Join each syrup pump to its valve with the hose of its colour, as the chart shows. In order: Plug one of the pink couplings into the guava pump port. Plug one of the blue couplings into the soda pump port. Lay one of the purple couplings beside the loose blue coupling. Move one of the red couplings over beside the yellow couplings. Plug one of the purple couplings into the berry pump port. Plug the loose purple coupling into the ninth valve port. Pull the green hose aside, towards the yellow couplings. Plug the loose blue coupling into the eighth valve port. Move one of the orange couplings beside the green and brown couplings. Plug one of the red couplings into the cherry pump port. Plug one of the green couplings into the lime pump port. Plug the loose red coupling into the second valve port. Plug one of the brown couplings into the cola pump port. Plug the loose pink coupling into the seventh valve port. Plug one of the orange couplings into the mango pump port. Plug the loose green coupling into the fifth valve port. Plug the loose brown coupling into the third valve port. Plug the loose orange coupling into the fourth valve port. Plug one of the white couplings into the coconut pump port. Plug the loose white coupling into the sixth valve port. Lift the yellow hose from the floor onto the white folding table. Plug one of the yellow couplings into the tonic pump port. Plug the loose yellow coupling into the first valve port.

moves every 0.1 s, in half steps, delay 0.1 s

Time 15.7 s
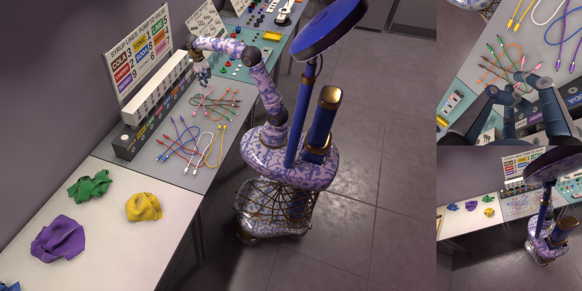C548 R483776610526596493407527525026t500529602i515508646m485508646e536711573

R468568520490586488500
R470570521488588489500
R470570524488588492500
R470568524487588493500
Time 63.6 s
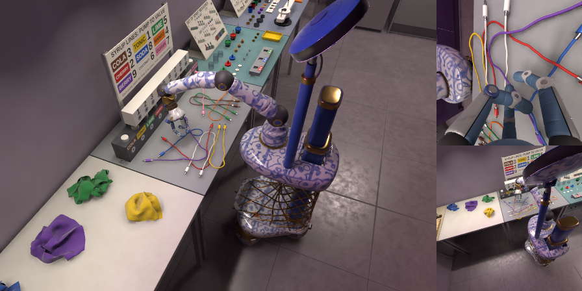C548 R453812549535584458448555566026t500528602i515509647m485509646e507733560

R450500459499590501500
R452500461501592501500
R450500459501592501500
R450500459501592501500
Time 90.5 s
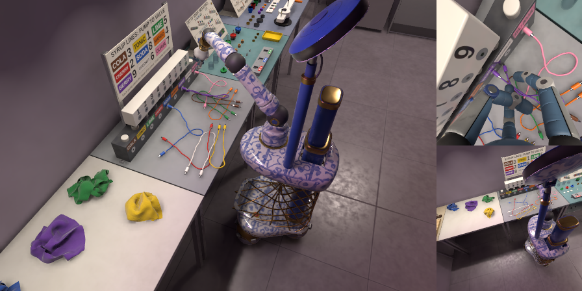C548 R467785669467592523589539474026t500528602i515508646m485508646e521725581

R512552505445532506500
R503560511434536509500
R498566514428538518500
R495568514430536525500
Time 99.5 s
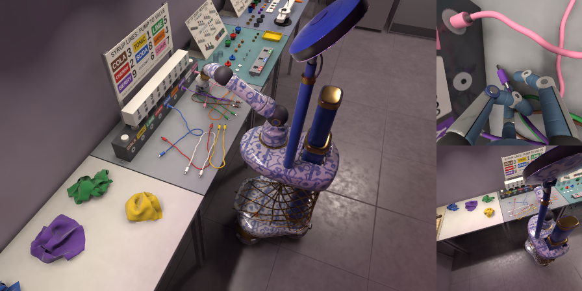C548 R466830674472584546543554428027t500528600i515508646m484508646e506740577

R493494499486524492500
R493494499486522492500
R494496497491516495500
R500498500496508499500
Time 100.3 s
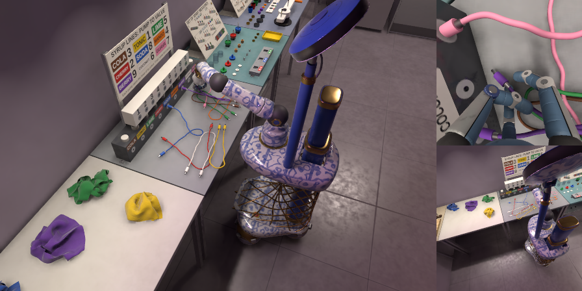C548 R465829674485590540532543415026t500528602i515508646m484508646e501749575

Ri490495498m510495499
Ri490495498m510495498
Rm507496497
hold
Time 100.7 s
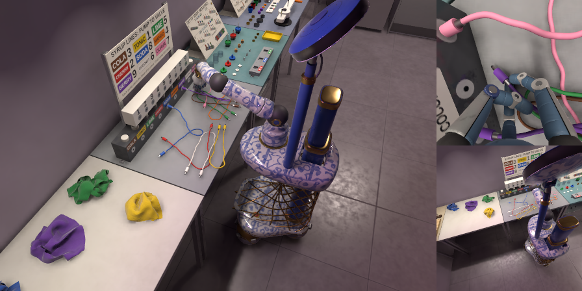C548 R465829674485590540532543415014t500528602i507504645m492504646e501749575

Rm503499499
Rt500500499
Rt500500498m503499499
hold
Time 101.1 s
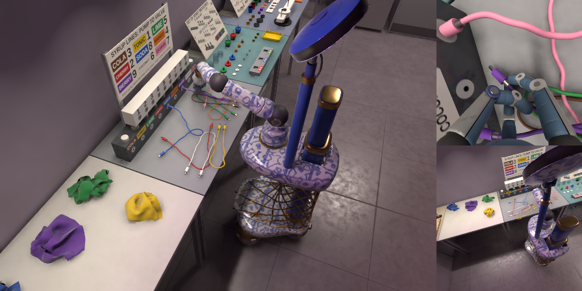C548 R465829674485590540532543415012t500528602i506502645m493503645e501749575

hold
R499494499500498500500
R500486497500494500500t500500501
R498474496500490500500t500500502
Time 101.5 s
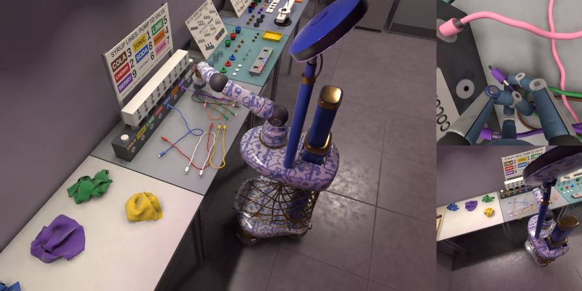C548 R465828673484590540533543416012t500528600i506502645m493503645e502747575

R498464496501486501500
R498454493501482501500
R497448489503478500500
R494448483503474500500t500500498
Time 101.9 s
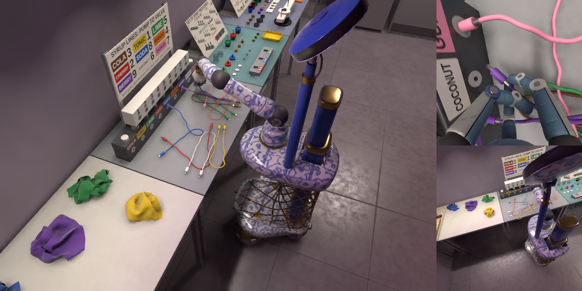C548 R465822672480590539540544420012t500528602i506502645m494503645e504743575

R491454475501468501500
R487460461501460501500
R483466448501452501500e532454486
R475476436500446503500
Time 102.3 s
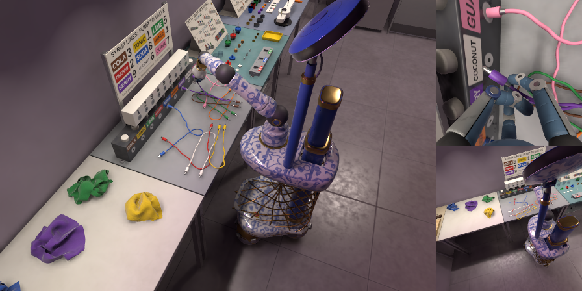C548 R462812667471589535557545432011t500528600i506502645m494503645e510733573

R472486430502442504500t500500501
R470496426502442504500t500500502
R470504426500442506500
R469514428500442508500
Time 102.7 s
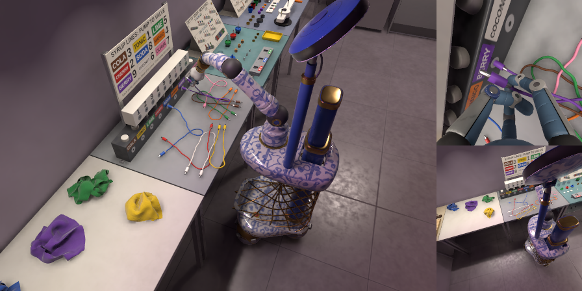C548 R456809650456587520580548465010t500528602i504502645m496502644e519723571

R472520430500444508500
R477526440499452507500t500500498
R480532454497462506500
R486540471499474504500
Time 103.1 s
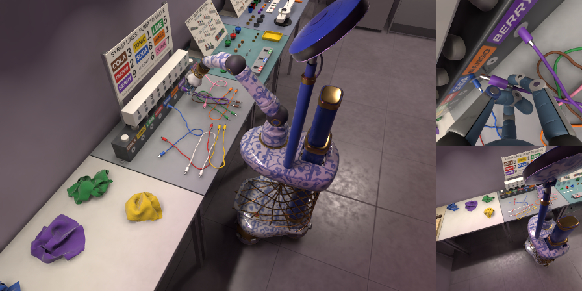C548 R450813636447585502585553496011t500528601i505502645m495502645e521722574

R494546483500486503500
R498548493
R501544499t500500501
R501540499t500500502
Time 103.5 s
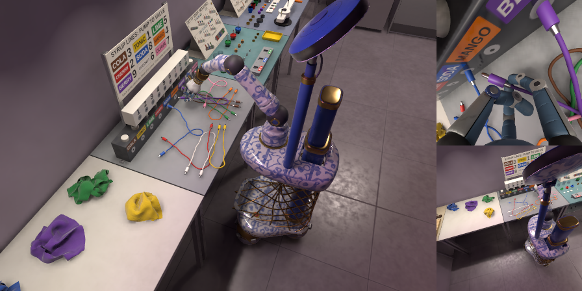C548 R448822633446584498584554504012t500528600i506503645m494502645e519725577

R500532500t500500502e486516506
R500522500e489514503
R500516500e493508502
Rt500500498
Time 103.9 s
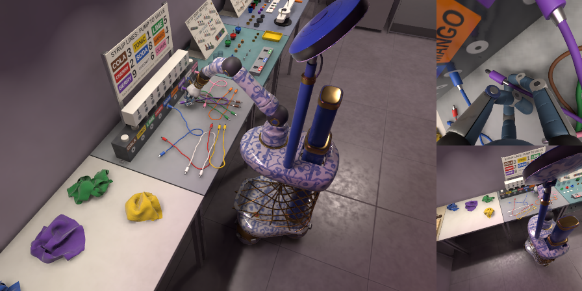C548 R448829633446584497584554504012t500528602i507503645m494502645e516728579

R500506500
hold
hold
hold
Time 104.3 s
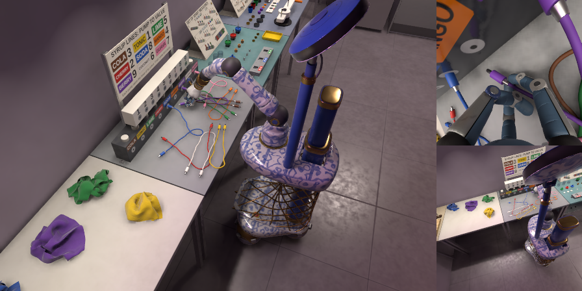C548 R448830633446584497584554504012t500528600i507503645m494502645e516729579

Rt500500501i508506501m491506501
hold
Rt500500502
hold
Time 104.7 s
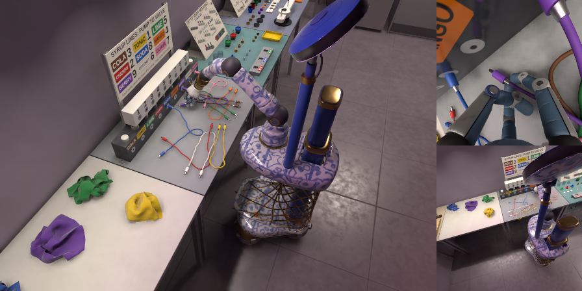C548 R448830633446584498584554504023t500528601i512507646m487507646e516729579

hold
Rt500500498
hold
hold
hold
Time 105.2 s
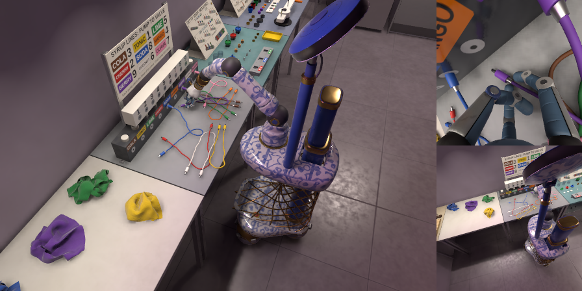C548 R448830633446584498584554504026t500528600i515508646m485508646e516729579

hold
R500498500499494499500t500500501
R499498501500486497500
R496496502501476496500t500500502
R496496502500470494500
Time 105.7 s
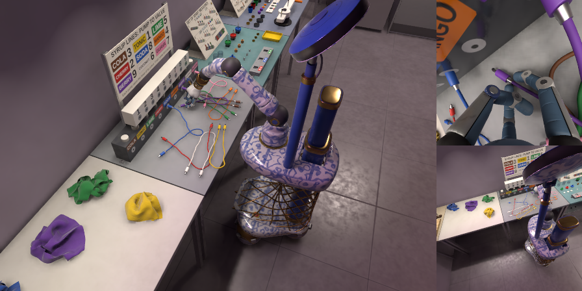C548 R448830633447585495584553508026t500528601i515508646m485508646e516729580

R497496500500474494500
R499498501501482496500
R499498501501490499500
R500500500
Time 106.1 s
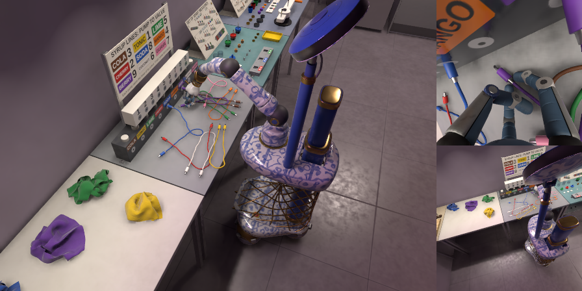C548 R447829633452587487583550523026t500528602i515508646m485508646e514732582

hold
hold
Ri491495499m509495500
Ri487492494m513493495
